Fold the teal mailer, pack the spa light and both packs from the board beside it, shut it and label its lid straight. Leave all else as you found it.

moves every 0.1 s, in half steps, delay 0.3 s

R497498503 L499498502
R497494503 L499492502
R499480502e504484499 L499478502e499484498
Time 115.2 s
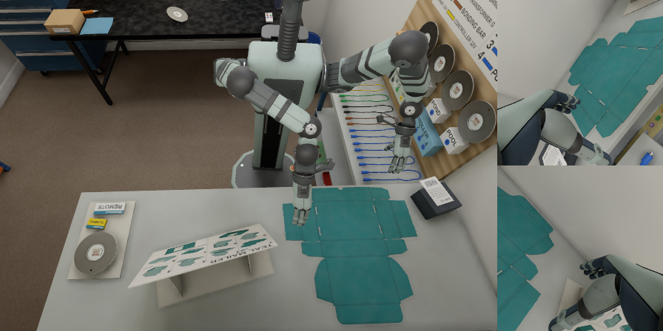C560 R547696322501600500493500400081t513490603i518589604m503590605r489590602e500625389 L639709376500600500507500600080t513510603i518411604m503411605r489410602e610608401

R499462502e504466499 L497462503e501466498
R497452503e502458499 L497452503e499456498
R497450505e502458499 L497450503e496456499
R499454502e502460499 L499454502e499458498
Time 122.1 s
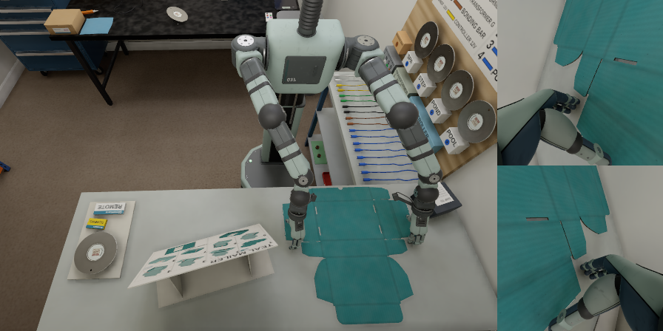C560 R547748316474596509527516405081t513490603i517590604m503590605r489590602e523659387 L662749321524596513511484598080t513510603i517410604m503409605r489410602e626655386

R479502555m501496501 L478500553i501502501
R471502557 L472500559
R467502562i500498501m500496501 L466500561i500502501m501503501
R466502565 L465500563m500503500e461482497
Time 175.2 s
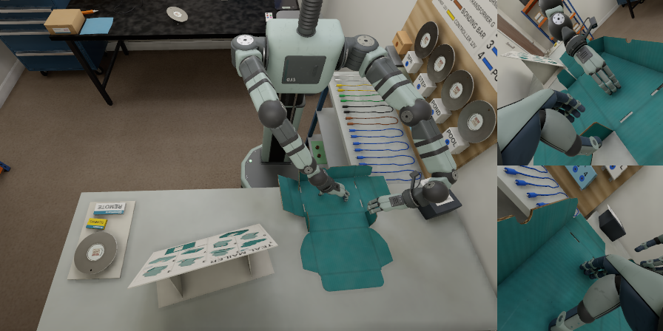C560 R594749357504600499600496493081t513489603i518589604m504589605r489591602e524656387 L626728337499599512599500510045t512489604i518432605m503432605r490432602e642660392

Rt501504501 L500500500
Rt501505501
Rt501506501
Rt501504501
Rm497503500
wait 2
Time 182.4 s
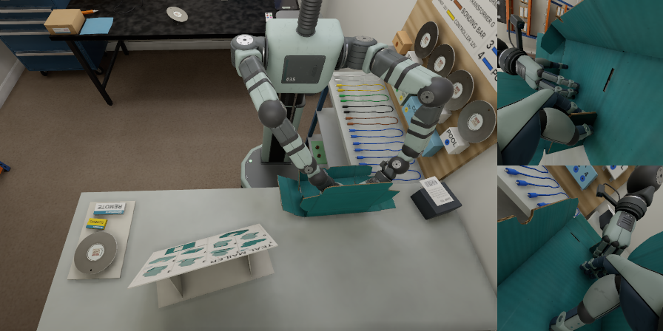C560 R594749357503600499600497494081t513491603i518589604m503590605r489591602e524656387 L623749353503591459600499507000t511470604i517460604m504459605r489459602e649642396

R497422511t500511500i500489500m501489500r500489500
R494448542496498501500t500508500i500489500m501489500r500489500
R492474578490496501500t500502500i500495500m500489500r500489500e490446507
R494488617486494502500t500502500i500496500m500495500r500496500e497450511
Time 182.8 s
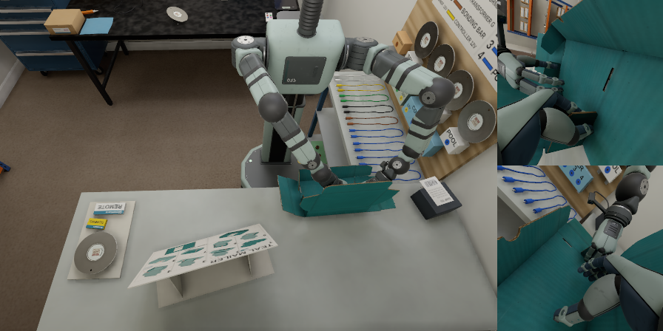C560 R594739357501600500600499493065t513503605i518579605m503583605r490583603e523645387 L623749353503591459600500506000t512470604i517460605m504459605r489459602e649642397

R492492636484494501500i500498500m500495500r500496500e507452517
R489496622488494502500t500505500i500496500m500499500r500497500e503472510
R490506597492496502500t501517497i500490499m500495499e504502501
R495536560t499500500i499500500m500498500e500540487
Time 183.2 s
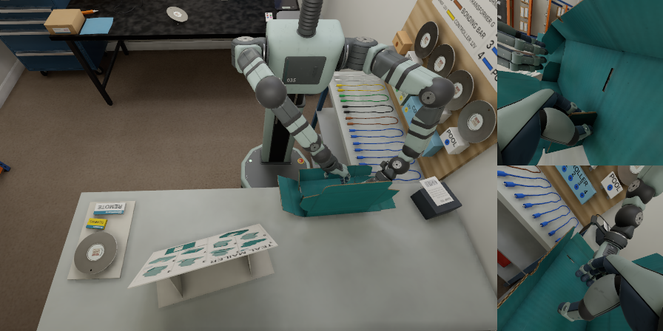C560 R592731373500600493600500495048t513510605i518569605m503571605r490571603e521632389 L623750353503591459600500507000t510470604i517460605m504459605r489458603e650642397

R497562530t500496500i500502500e498570480 L502514506
R499550496 Lt505481492
R501524470
R502508460i500501500
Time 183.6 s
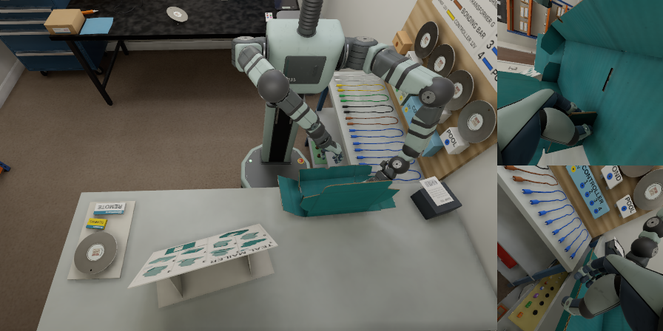C560 R591734394500599486600500498032t513520604i518562605m503567605r490568603e522632389 L623750353503591459600500507000t510470604i517460605m504459605r489458603e650642397

R500502460
R500486481499500498500r500500499
R497470503r499500499
R485448505
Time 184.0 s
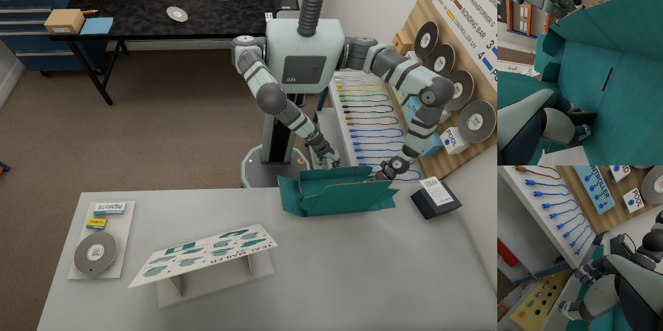C560 R591741389499599486600500498043t513511604i518567605m503568605r490568603e522639387 L623750353503591460600500507000t511470604i517460605m504459605r489459603e649642397

R471434494r499501500
R450444473
R430462457499498498500 Lt506480492
R412472439498494492500
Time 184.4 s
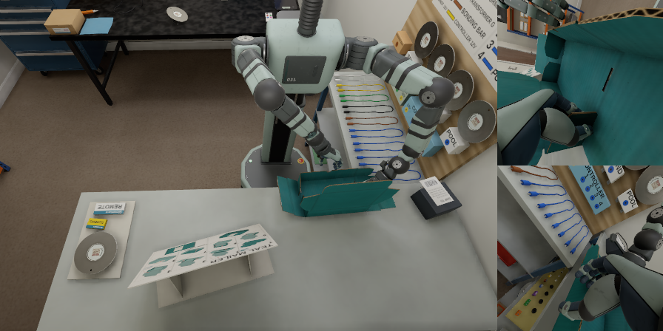C560 R590735388500599486600499498044t513511604i518567605m503568605r489568602e519634388 L623750353503591460600500507000t511470604i517460605m504459605r489459603e649642397

R402478426496494489500
R399484418494494487500r501500500
R404488419494492487500
R418490431495492489500
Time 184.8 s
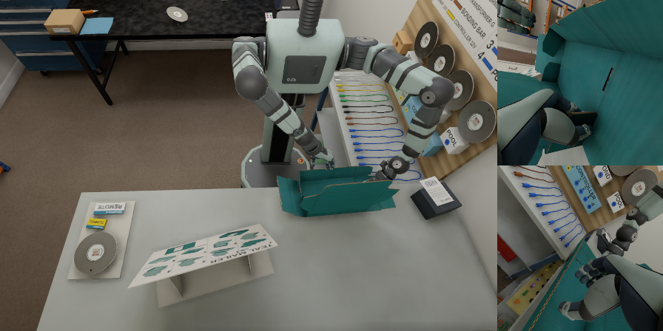C560 R576725378503599485600497500044t513511604i518567605m503568605r489568602e503625388 L623750353503591460600500507000t511470604i517460605m504459605r489459603e649642396

R437492446496496493500
R466496471499498496500
R489500491
hold
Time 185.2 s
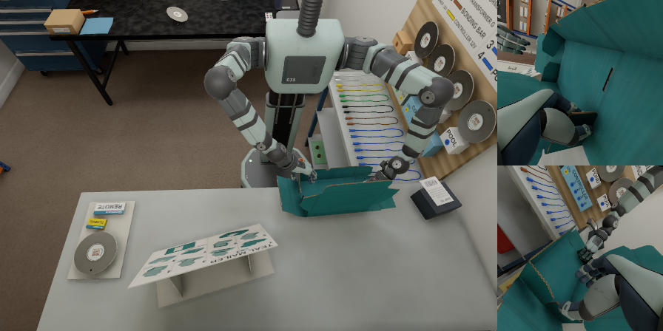C560 R556722361513597481599488506044t513511604i518567605m503568605r490568602e484627390 L623750353503591460600499507000t511470604i517460605m504459605r490459603e650642397

hold
R467500502501500489500
R427502501501498477500
R401504499501498470500
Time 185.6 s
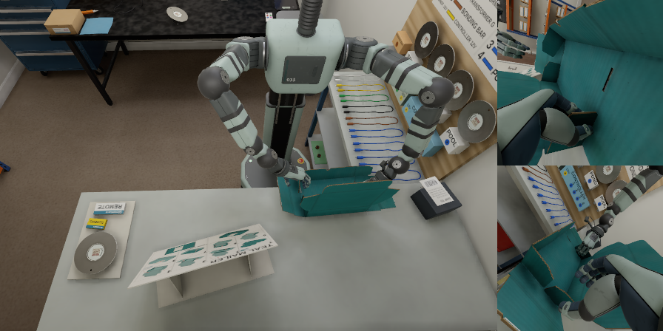C560 R551721357515597481599486507044t513511604i518567605m503568605r490568602e480628391 L623750353503591460600499507000t511470604i517460605m504459605r490459603e650642397

R393510499502498466500
R408534501503498468500 Lt507480493
R432560504503498474500
R470568505503500482500
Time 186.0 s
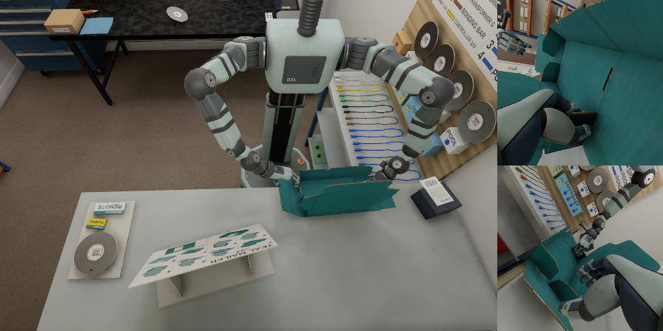C560 R538722357529594481596472508044t513511604i518567605m503568605r490568602e467633395 L623750353503591460600500507000t511470604i517460605m504459605r490459603e649642397

R511558503501500491500
R548528500501500491500
R570498497500500485500
R579488497502502485500e523530487 Lt504480492
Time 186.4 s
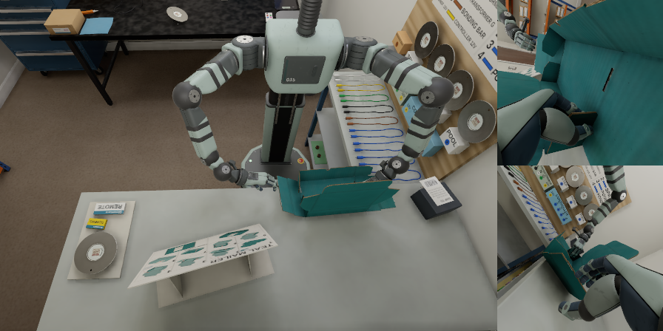C560 R523732357547587484588453508044t513511604i518567605m503568605r490568602e456650399 L623750353504591460600499507000t511470604i517460605m504459605r490459603e650642397

R586494493505502488500i500502500m500502501e531536484
R584494489503500489500e538528480
R576488489501500491500e540518479
R565492495501500496500
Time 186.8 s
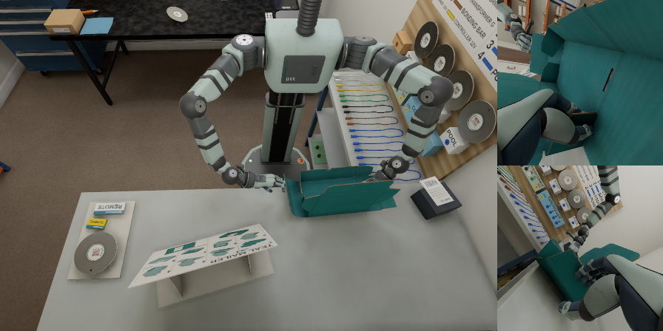C560 R535733357557581484582444508043t513511604i518567605m504567605r490568602e460658396 L623750353504591459600498507000t511471605i517461604m504460605r490460602e649642397

R555496494
R550502493
R546508494
R539518496499500504500
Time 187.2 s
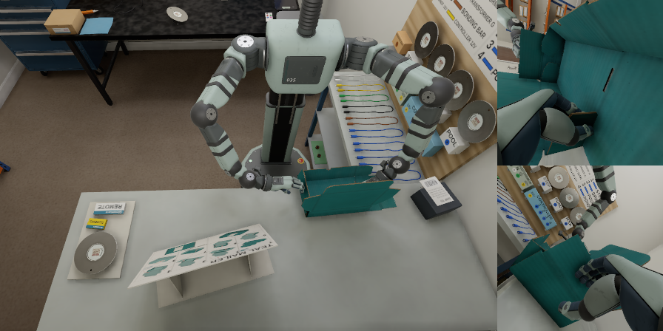C560 R552732355562577485579438507043t513511604i518567605m504568605r490568602e469663392 L623750353504591460600499507000t511471604i517461604m504460605r490460602e650642397

R530524497499500511500i500506501
R516520499i500506501
Ri500505501
R501506502i501502500
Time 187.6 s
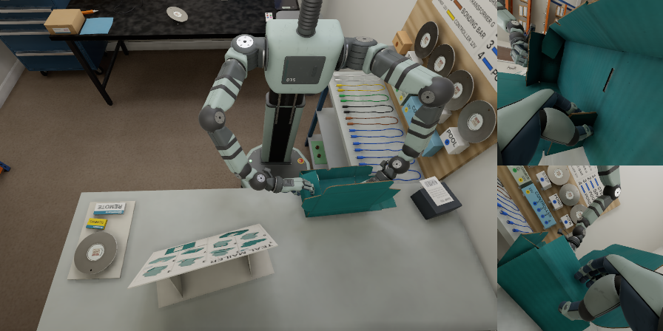C560 R561733353561578485579439507042t513511604i517564605m504568605r490568602e475665390 L623750353504591460600499507000t511471604i517461604m504460605r490460602e650642397

hold
R501504502499500504500i501499500
R507506502498500513500
R513510502499498523500i500498500
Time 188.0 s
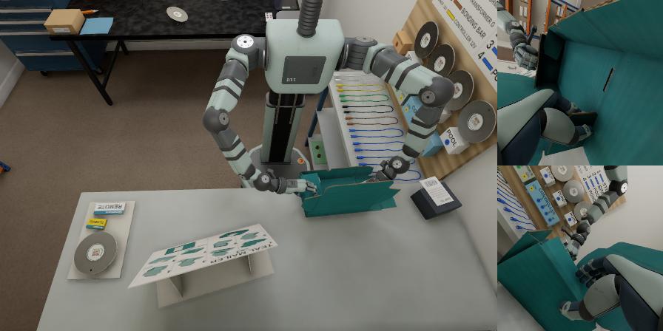C560 R563735353559579485581441507045t513511604i517571606m504568605r490568602e478666389 L623750353504591460600499507000t511471604i517461604m504460605r490460602e650642397

R515514502497498532500i500498500
R511516503497500537500i500497500
R509518501497500539500
R505520503498500540500i501497500
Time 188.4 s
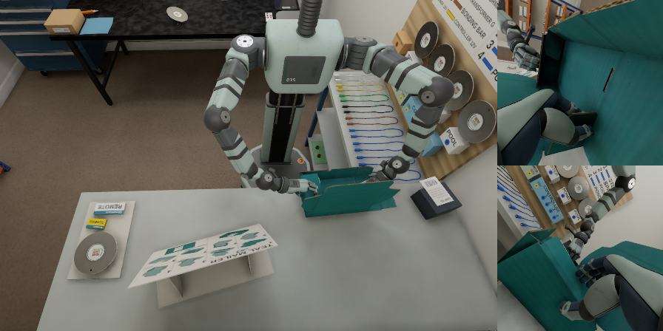C560 R565736353552584484585448508045t513511604i518570605m504568605r490568602e480662387 L623750353504591460600499507000t511471604i517461604m504460605r490460602e650642397

R503522503498500540500i501497500
R501526504498500540500i501496500m500499500e553470494
R499534502497500539500
R494542502499500536500t499503500i501495501
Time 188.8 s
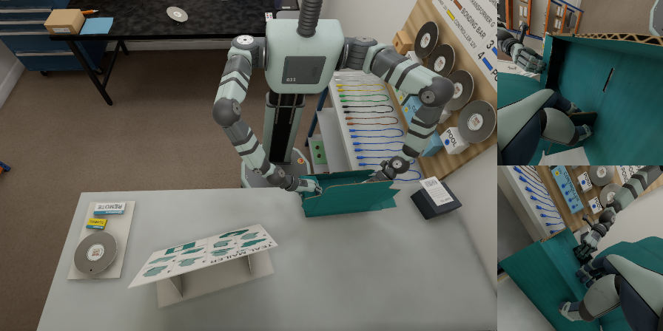C560 R567738353530594482595472510047t513510604i517570605m503568605r490568602e489650385 L623750353504591460600499507000t511471604i517461604m504460605r490460602e650642397

R490546501500502527500
Rt499506500
R485548500t500507500i502497503
Rt500508500
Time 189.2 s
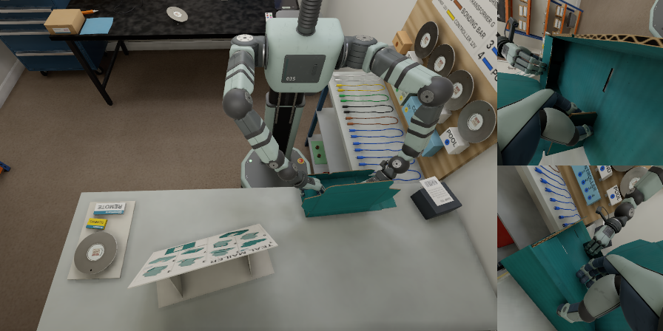C560 R568737353510597479599492511048t513507604i517568603m503567605r490568602e498642384 L623750353504591459600499507000t510471604i517461604m504460605r490460602e649643396

R485548500502502514500t500509500
R484544501503502503500t500510499i503497503
R481538500504502493500t500511499
R484530501505502482500i503497502
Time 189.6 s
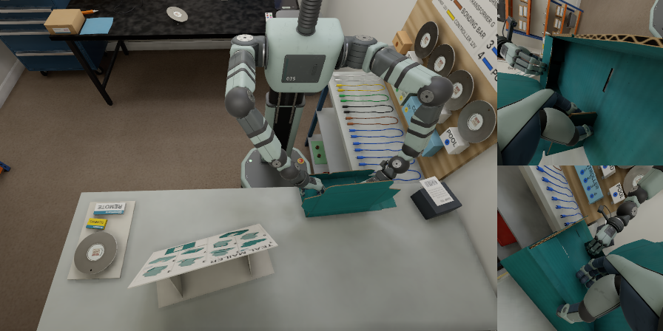C560 R568736353509597479599493511048t513507605i517567604m503567605r490568602e499642384 L623750353504591459600499507000t510471604i517461604m504460605r490460602e649643396

R486520502505500475500
R490510503503500474500t500507500
R493502504502500479500t500506500i501492500
R495498504500500487500t501505500
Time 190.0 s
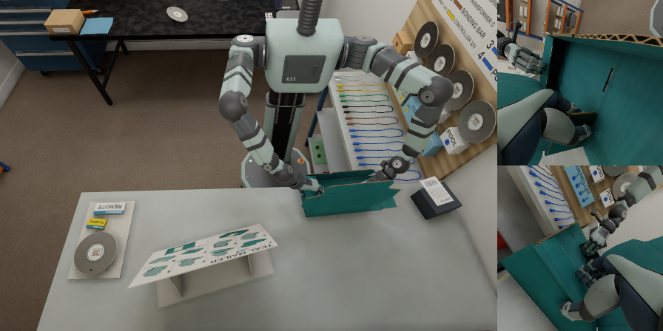C560 R567737353522596481597480510045t512512604i518571607m503567605r490568602e492647384 L623750353504591460600499507000t510471604i517461604m504460605r490460602e649642397

Ri500493499
Rt501503500
Ri499494498
Rt502503500
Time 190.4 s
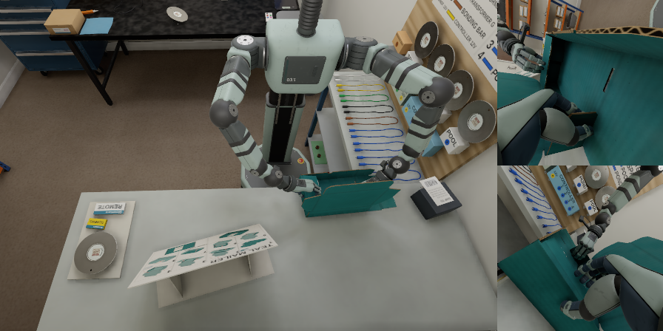C560 R566737353537591483593464509042t512514604i520568607m503567605r490568602e485654385 L623750353504591460600499507000t510471604i517461604m504460605r490460602e650642397

R499502502502500493500t502503500
R496500501502500487500t502502500i499495499
R494498500501500483500i499497499
R494498500502500479500i498497499
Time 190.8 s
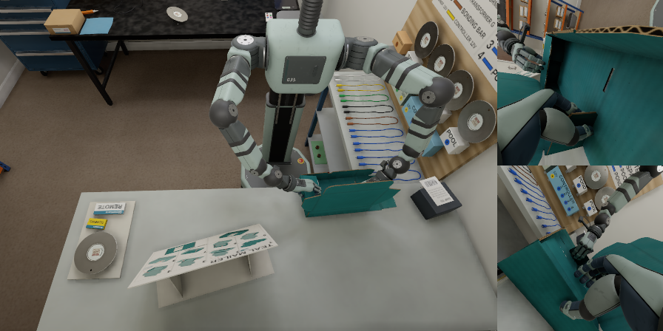C560 R566737353537591482593464509041t512513604i519567606m503567605r490568602e485654385 L623750353504591460600499507000t510471604i517461604m504460605r490460602e650642397

R494498502502500479500t502502500i499498500
R496498501501500483500i499499500
R498500501501500491500t502501500
Ri500501500
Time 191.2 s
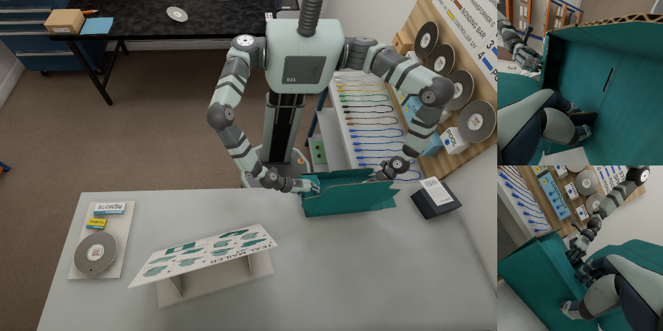C560 R565736353549586484587452509041t512512605i518565605m503567605r490568602e481660387 L623750353504591460600499507000t510471604i517461604m504460605r490460602e650642397

hold
hold
R502502501500500508500t501501500i500501501
R504504501499500517500i500501501
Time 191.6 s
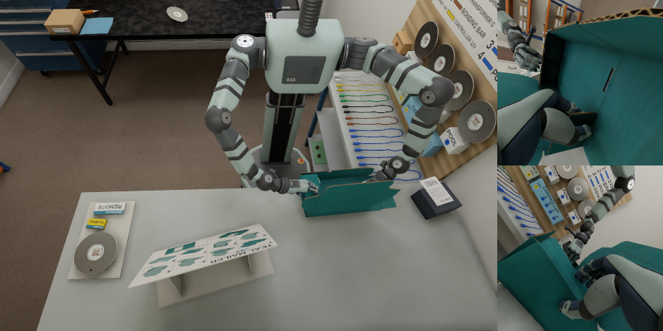C560 R565736353555582485583445508041t513512605i517565605m503567605r490568602e480664388 L623750353504591460600499507000t510471604i517461604m504460605r490460602e650642397

R507508502498500521500i500501501
R507510502497500524500t500500499
R507510502497500526500i501500500
R507512502498500528500t499499500
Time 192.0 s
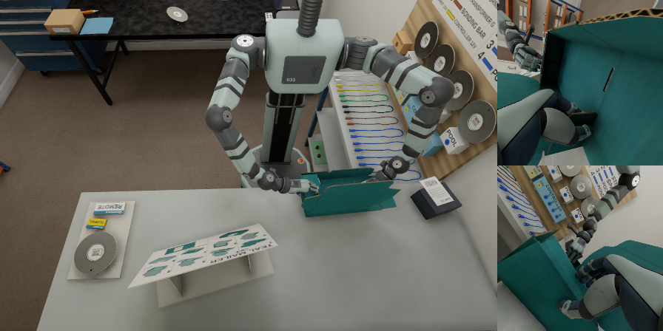C560 R565736353550585484586450508042t514512605i517567605m503567605r490568602e481661387 L623750353504591460600499507000t510471604i517461604m504460605r490460602e650642397

R504512501496500528500e529474491
R502512501497500526500e530476495
R502510501497500524500e534480494
R502508499498500520500e532480496
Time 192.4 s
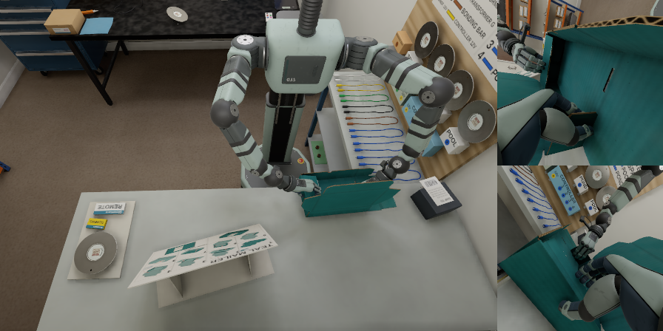C560 R566738353536592483593465509043t514512604i517568606m503567605r490568602e487653385 L623750353504591460600499507000t510471604i517461604m504460605r490460602e650642397

R502506499499500511500e518492499
hold
R498502501i500499499
hold
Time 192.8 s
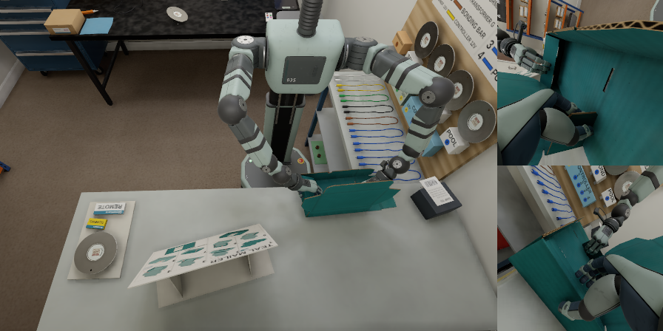C560 R566740353519596481598483510044t513511604i518568606m503567605r490568602e493647384 L623750353503591460600499507000t510471604i517461604m504460605r490460602e650642397

R500502500499500502500
R500504500499500509500
R502508501498500515500
R502510501499500517500i500498501
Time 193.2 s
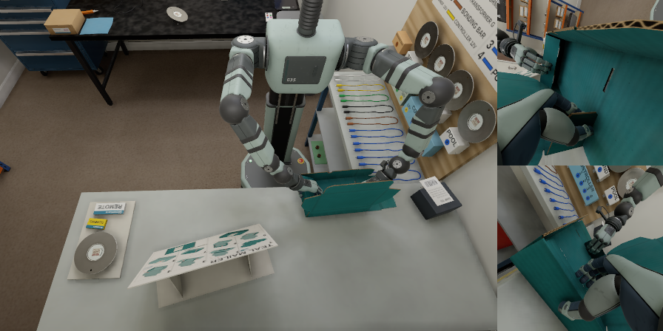C560 R566741353516597481598486510044t513511605i518568605m503567605r490568602e494647384 L623750353503591460600499507000t510471604i517461604m504460605r490460602e650642397

R502510499499500517500
R500506500499500511500
R498504501499500504500
hold
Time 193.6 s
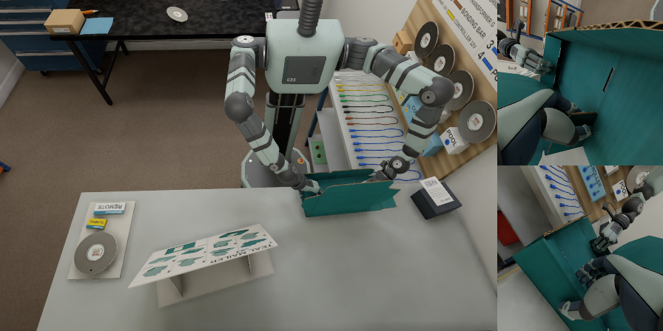C560 R567742353507598480599495510044t513511605i518568605m503567605r490568602e498645384 L623750353503591460600499507000t510471604i517461604m504460605r490460602e650642397

Ri501499500
Rt500502500i500499500m500498500r500498500
R496504499t500505500m500495500r500495500
R494506500
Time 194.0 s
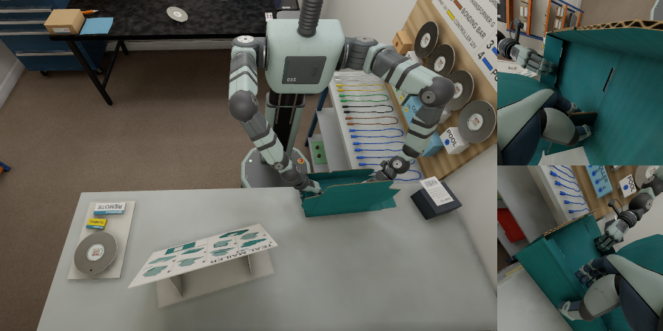C560 R567742353502598479600500510044t513511605i518568605m503567605r490568602e501644384 L623750353503591460600499507000t510471604i517461604m504460605r490460602e650642397

R492506500t500505500m500501500r500495500
R489506499t500505499i500496499m500498499r500496500
R489508499t500505499i500495499m500497499
R489508499t500505499
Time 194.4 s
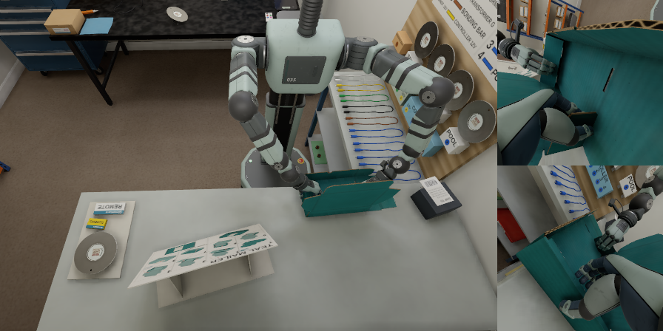C560 R566743353502598479600500510041t513513605i518567605m503566605r490566602e501644384 L623750353503591460600499507000t510471604i517461604m504460605r490460602e650642397

R489506499i500495500m500496500r500498500
R489504499t500503500i500495500
R491504499t500503500i500495500m500496500r499500500
R491502499i500495500r500499500
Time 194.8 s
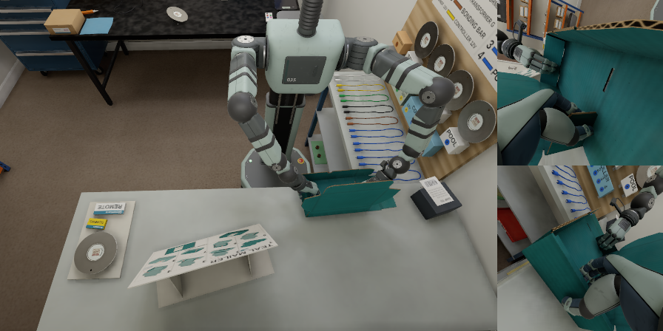C560 R565744353502598479600500510034t513519604i518566605m503565605r490561602e500645384 L623750353503591460600499507000t510471604i517461604m504460605r490460602e650642397

R491502499t500503500i500495500m500496500
R492500500i500494499m500496499
R494500500t500503499i500494499m500496499
Rt500504499i500493499m500495499
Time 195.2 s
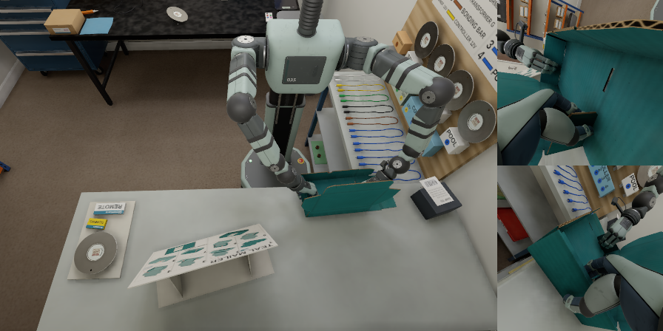C560 R563745353502598479600500510029t513522604i518564605m503563605r489561602e499645384 L623750353503591460600499507000t510471604i517461604m504460605r490460602e650642397

Rt500505499i500493499m500495499
R498500501t500505499i500492499m500495499r500499500 L498498501500500500500
Rt500505499i500491499m500494499r500499500
Rt501507498r500499500
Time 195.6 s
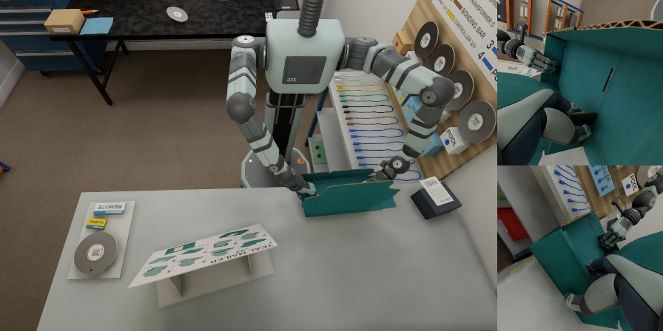C560 R563745353502598479600500510024t513526603i518563605m503562605r490560602e499646384 L623750353503591460600500507000t510471604i517461604m504460605r490460602e650642397

Rt501509498i500491499m500495499r500498500
Rt501510497i499490498m500494499
R496500501t501512496 L499506502t505474488i499514493m501508495r501505498
R494500500t501513495i499489497m501493498r500498500 L501516504502498501500t505471486i498516492m501509495r501505497
Rt501515495i500488497m501493498 L502520506505498503500t506470486m500510495
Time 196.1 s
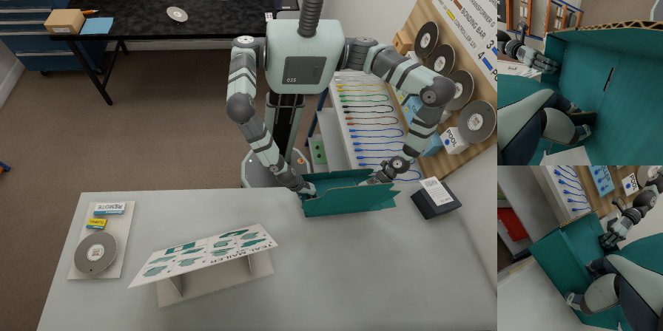C560 R563745353502598479600500510021t513527603i518560606m503560605r490559602e499645384 L623749353503591459600499507000t511470604i517460605m504460605r490459603e650641397

R496500499t502515495m501492498r500497499 Lt506470485m500509495
Rt502515495i500487497 Lr501504498
Rt502516494i500486496m500491497 L504518505504500499500
Rt502517493
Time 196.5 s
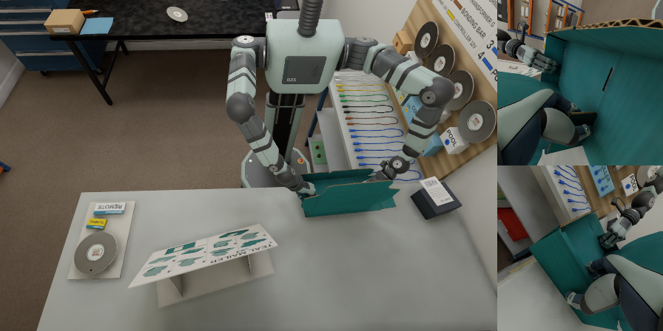C560 R563745353503598479600499510019t513528603i517560605m503559606r490558602e499645384 L623750353503591460600500507000t510470604i517461605m503460605r490459602e650642397

Rt502519493i500485496
hold
R496500499500500500500t502520492i499484496m500490497
R496500499499500498500t502521491i499483495
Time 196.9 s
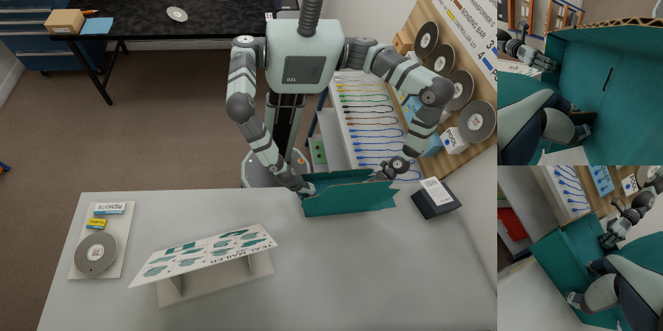C560 R563745353503598479599499510018t513528603i518559605m503559606r490557602e499646384 L623750353503591460600500507000t511470604i517461605m503460605r490459602e650642397

R496500499501500496500t502522490
R496500499500500494500t502523489i499482494m501489496r500497500
R496498499500500492500
R494498500501502491500
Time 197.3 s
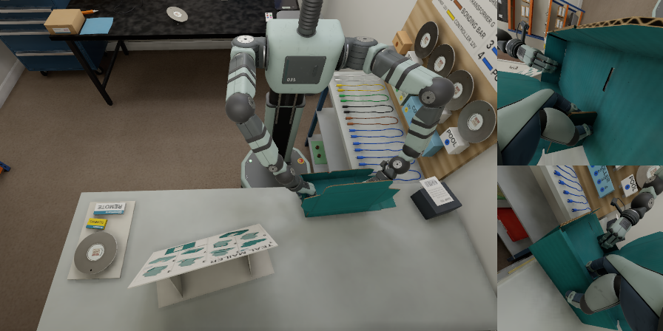C560 R563745353503598479599499510018t513528603i518559606m503559606r490557602e498646384 L623750353503591460600500507000t511470604i517461605m503460605r490459602e650642397

R496498499501502491500r500495499
R496498499500500494500
R498498499501500496500t503522490i500481494m500488496
hold
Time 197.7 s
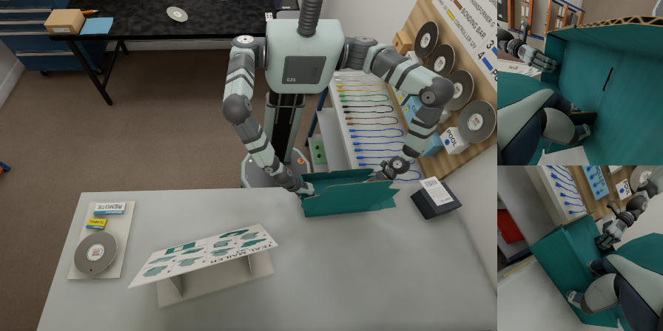C560 R562745353509598480599493510016t513530603i517559605m503559606r490558602e495648384 L623750353503591460600500507000t511470604i517461605m503460605r490459602e650642397

hold
Rt503522490m500490496r500496499
hold
hold
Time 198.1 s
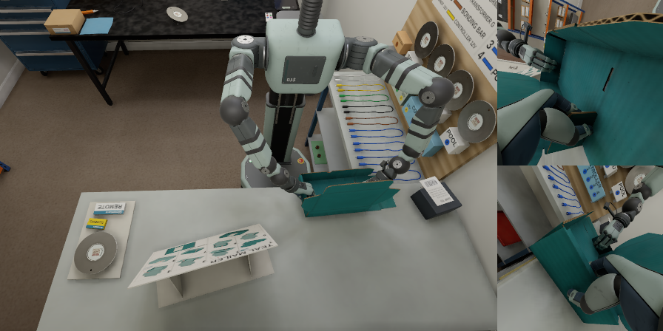C560 R562745352512597480599490510011t513532602i518555605m503556605r489556602e494649384 L623750353503591460600500507000t511470604i517461605m503460605r490459602e650642397

R504500501498500507500t502516493i499490497m501494499
R506502500499500517500t501506498i500496499m500498500r500499500
R506504500498500521500t500499500i500501500m500501500r500501500 Lr500503498
R504504501498500520500
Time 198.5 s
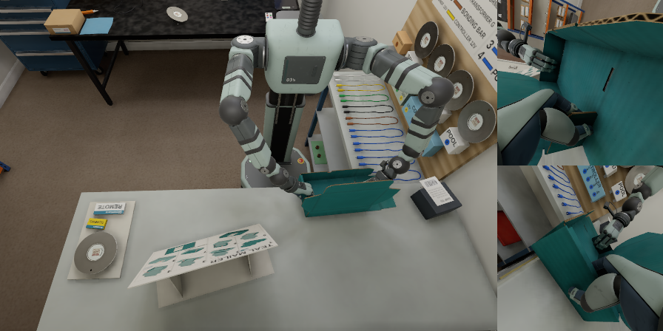C560 R561745352512597480599490510004t513535601i518551604m503552604r489553601e493649384 L623750353503591460600500508000t511470604i517461604m503460605r490459602e650642397

R502506501498500515500i500501500m500502500r500502500
R502506499499500511500t500500499i500501500r500502500
R502506499499500509500t500499500i500503500m500503500r500504500
R502504501500500506500t500491501i500508500m500507500r500507500
